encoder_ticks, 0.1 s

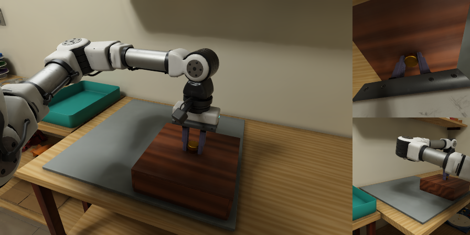R joints -19 100 81 118 77 93 80, 558 -276 963, 0 -1 -100, -1 100 -1, 31. Torso joints 608. Base. Camera 104 -367 1302, 84 26 -48, 32 -94 5
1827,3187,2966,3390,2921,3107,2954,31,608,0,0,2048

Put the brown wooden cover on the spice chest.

1827,3187,2966,3390,2921,3107,2954,54,608,0,0,2048
